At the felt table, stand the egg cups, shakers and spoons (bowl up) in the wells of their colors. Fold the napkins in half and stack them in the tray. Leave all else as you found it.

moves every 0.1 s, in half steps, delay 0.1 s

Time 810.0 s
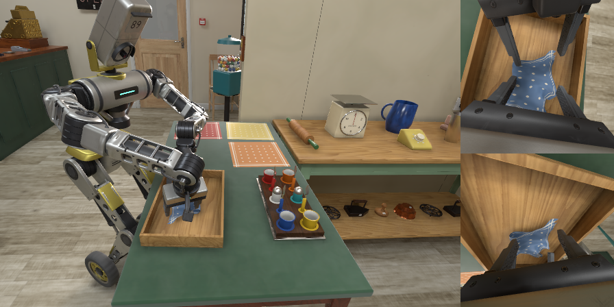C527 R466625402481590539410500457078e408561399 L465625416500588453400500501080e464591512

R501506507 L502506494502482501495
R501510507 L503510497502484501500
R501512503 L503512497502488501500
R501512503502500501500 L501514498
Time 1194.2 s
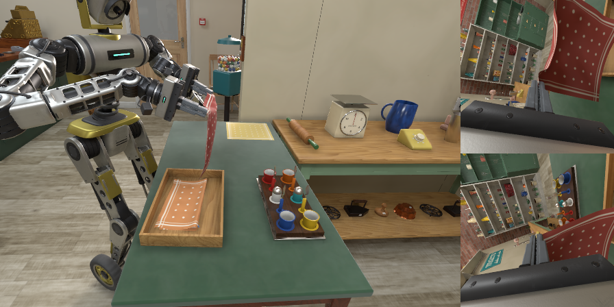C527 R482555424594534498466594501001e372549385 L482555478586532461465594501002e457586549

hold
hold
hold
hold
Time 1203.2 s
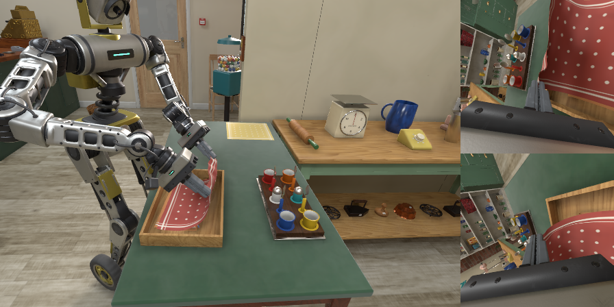C527 R487601391576565497435576502001e375551387 L488603445569561461435576502002e441593535

hold
hold
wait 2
R494498499501500503500 L496496498501500503500
R486496498501502503500 L490494498500502504500
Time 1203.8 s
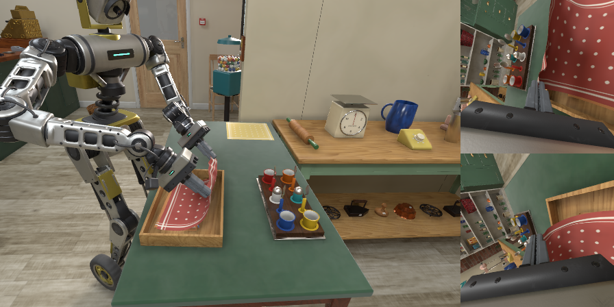C527 R487601391576565497435576502001e375551387 L488604445569561461434575502002e441593534

R477496497500502504500 L482494497
R472502499500502504500 L475498498500502504500
R470504500500502504500 L473502497500502504500
R468506499500502504500 L470506498500502504500
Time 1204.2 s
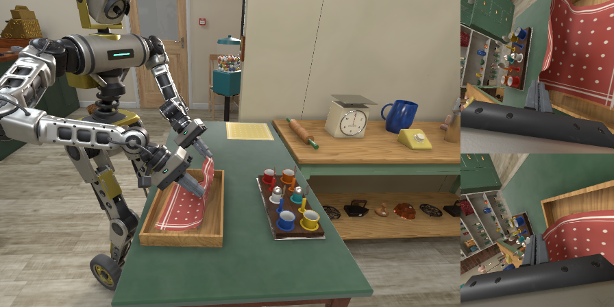C527 R482601390573568496432574503001e371550386 L483602444567563460432573503002e440593534

R468506497500502504500 L470506498500502504500
R468510497502502505500e476488494 L470508498499502506500
R470512500502500505500 L472510499499502506500
R470512500499500506500 L472510499500502504500
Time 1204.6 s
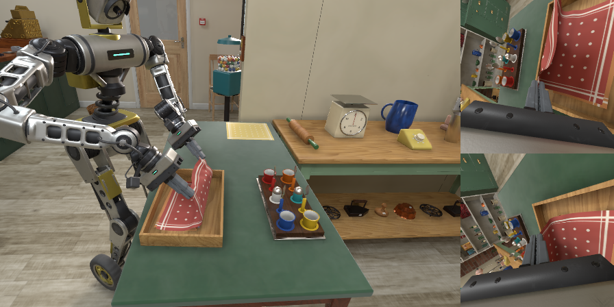C527 R475602390571570496430571505001e366548384 L477604444564565459430571503002e437594534

R470514500499502506500 L472512499502502505500
R472516499499502506500 L472516499501500507500
R472518499501502507500 L475518498499500506500
R472520499501500507500 L477518499499502506500
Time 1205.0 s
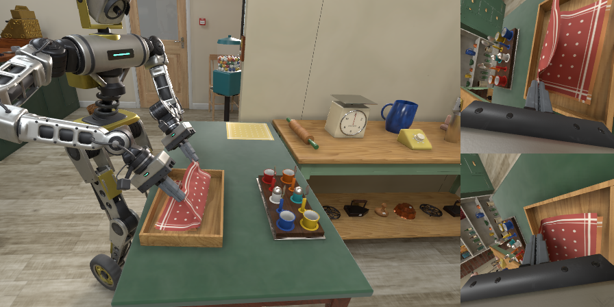C527 R469605390568573495427568505001e362547384 L471607443561568459427568504002e434595534

R474522500501500507500 L477520499500502509500
R474522500500502509500 L477520499500502509500
R476524500500502509500 L478522499500502509500
R476526500500502509500 L478524499500502509500
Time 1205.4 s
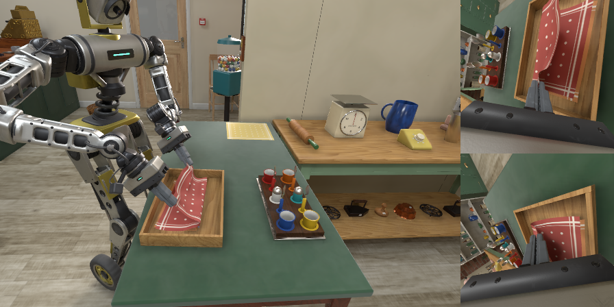C527 R463610390564577495423564506001e359547384 L466611443556571458423564505002e431596534

R478526499500500509500 L480524500501500507500
R478526499501500507500 L480524500501500507500
R480528500501502507500 L482526501500502509500e498502506
R483528499499502506500 L485528500500502509500
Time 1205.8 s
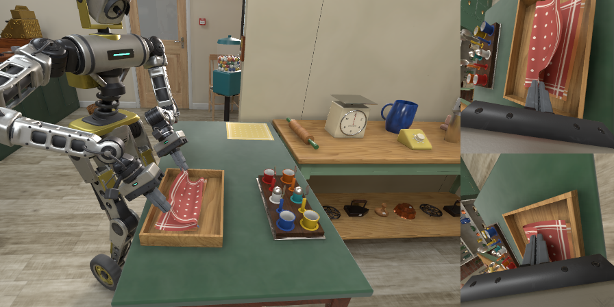C527 R458616390559580495420559507001e358547384 L462616443552575458420559506002e429597535

R485530500499500506500 L487528501499500506500
R487530501499500506500 L487528499500500504500
R488526502500500504500 L489524500500502504500
R491522500500500504500 L491520500500502504500
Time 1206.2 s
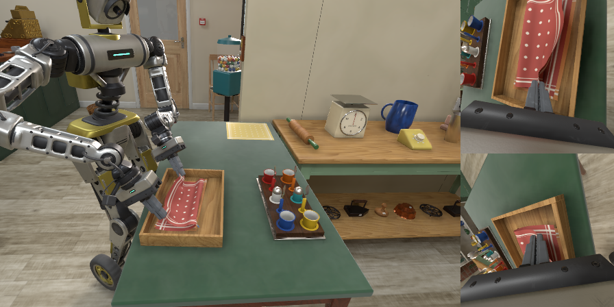C527 R455622390556583495417556507001e358549384 L459622443548577458417556507002e428598536

R494518499 L495516502
R497512501501502503500 L497512501501500503500
L498506499
R500500500500500500500
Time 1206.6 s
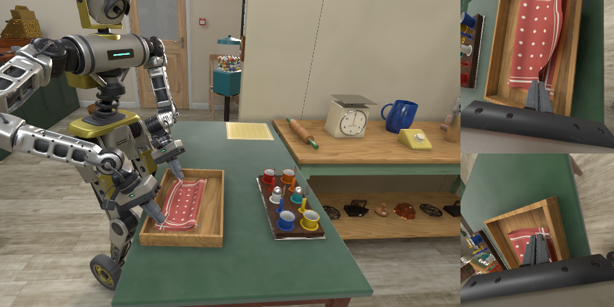C527 R454625390554584495416554508001e358550385 L458625443546578458416554508002e427598537

L500500500
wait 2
R502502501
R504502500500500500510 L503502499500500500510
R506500501500500500508 L507502499500500500507
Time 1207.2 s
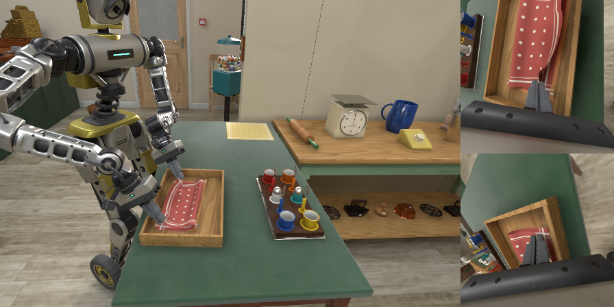C527 R454625390554584495416554508001e359550385 L458625443546578458416554508002e427598537

R507498499500500500505 L509500500500500500509
R510496498 L509496500
R508496497500500500506 L509496500500500500511
R505496498 L506496501
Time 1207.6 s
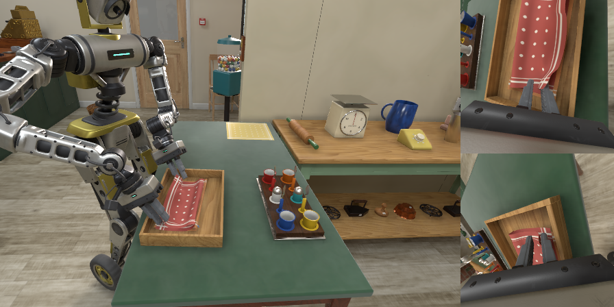C527 R455625390554584495416554508016e360551385 L460625443546578458416554508017e428598537

R502498496 L503496503
R499498493 L498498506
R497500488 L497500507
R495500487 L494500508
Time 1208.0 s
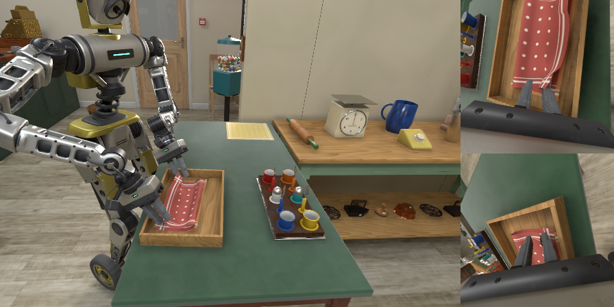C527 R456624389554584495416554508020e360550385 L460625444546578458416554507020e428598537

R493498486 L493498510
R493494486 L492494509
R492490488 L492492508
R491486490 L491488505
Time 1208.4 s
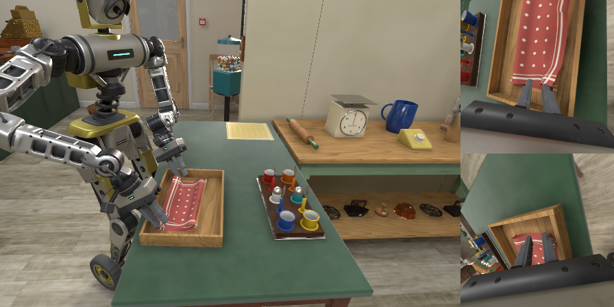C527 R455624386554584495416554508020e359549384 L459624446546578458416554507020e427598539

R488482493 L491482507
R486478492 L486476507
R486472492 L485472509
R486464492 L485464509
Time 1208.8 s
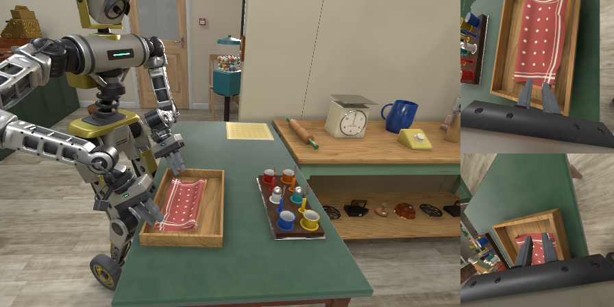C527 R452620384554584495416554508020e356547384 L457620447546578458416554507020e427599539

R487458494 L488458508
R492458494 L491458505
R495464496 L495464502
R496478498 L497478501
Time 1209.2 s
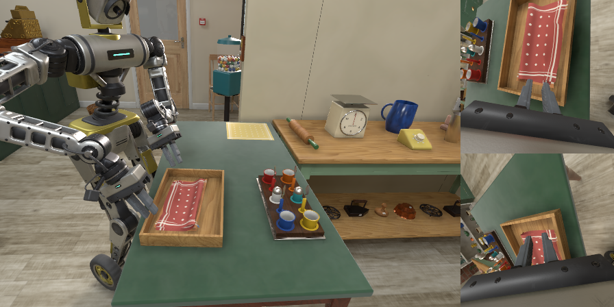C527 R450612382554584495416554508020e352543383 L454612449546578458416554507020e426598538

L500492500
hold
hold
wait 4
L511498516501498503504
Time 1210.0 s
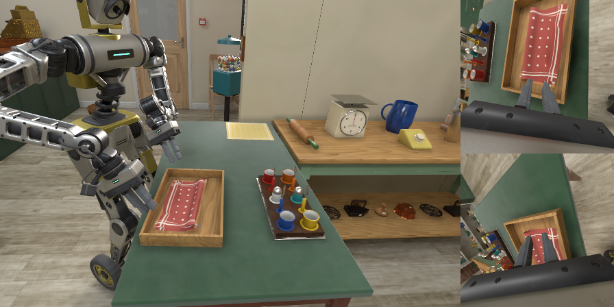C527 R449609382554584495416554508020e351542383 L454609449546578458416554507020e427598537

L522496534504496506513
L535496555507496509500
L545496567510496513509
L548494575509496515500
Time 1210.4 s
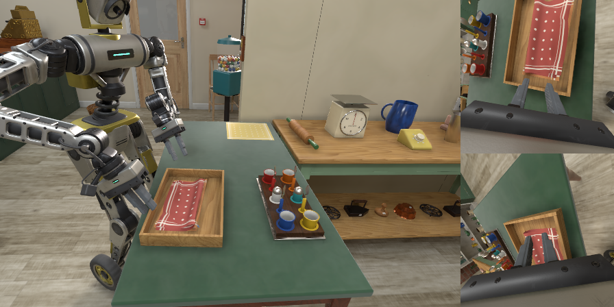C527 R449609382554584495416554508020e351542383 L458609456544581461414550507033e428598540

L550494576509494515509
L550494576511494516500
L550494576511494516509
L552492577511494514500
